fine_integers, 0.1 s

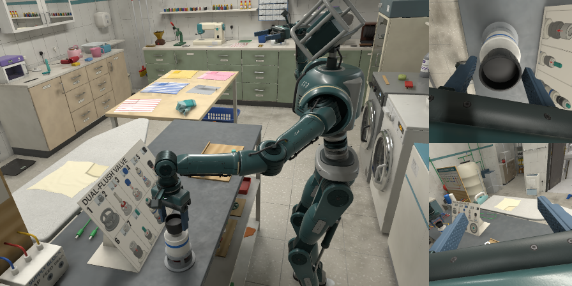R 339 -267 573, 83 55 -7, 55 -84 3, 110. L 480 620 166, 1 1 -100, 97 -26 0, 72. Base. Camera 125 1288 817, 26 -85 -46, -96 -27 -6
33866,-26735,57255,-19662,-6167,-18495,11000,47967,62027,16632,-24896,-19151,-128,7194,0,0,0

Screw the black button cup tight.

33886,-26735,57237,-19664,-6170,-18498,11000,47888,61968,16532,-19511,-24590,-121,7194,1,17,1
